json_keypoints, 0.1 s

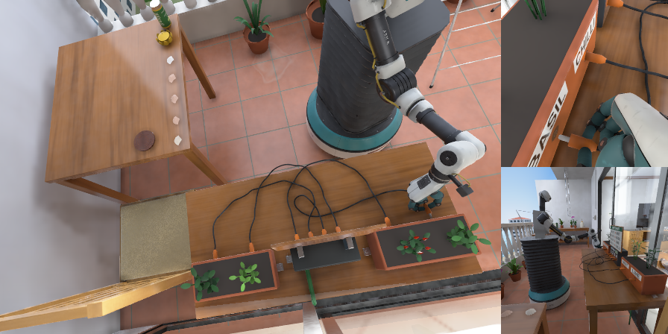R 670 -280 40, 56 16 -81, -28 -89 -36, 1, tips 16 36 106, 19 59 108, 7 45 63, -10 43 56, -22 41 51. Base. Camera 632 -730 1020, -36 0 -93, 44 88 -17
{"arm": {"points": [602.9, -298.8, 137.5, 673.0, -270.9, 43.7, 667.2, -289.5, 36.1], "thumb": [15.8, 35.8, 105.9], "index": [18.7, 58.6, 107.7], "middle": [6.6, 44.8, 62.7], "ring": [-9.9, 43.1, 55.8], "little": [-21.6, 41.5, 51.2]}, "base": [0.0, 0.0, 0.000]}

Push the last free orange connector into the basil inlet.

{"arm": {"points": [604.2, -296.4, 136.5, 675.8, -273.3, 42.4, 669.3, -290.8, 35.3], "thumb": [21.1, 60.0, 87.9], "index": [24.5, 33.4, 87.8], "middle": [6.6, 44.8, 62.6], "ring": [-10.0, 43.4, 55.5], "little": [-21.0, 40.6, 51.9]}, "base": [0.2, -0.1, 0.000]}
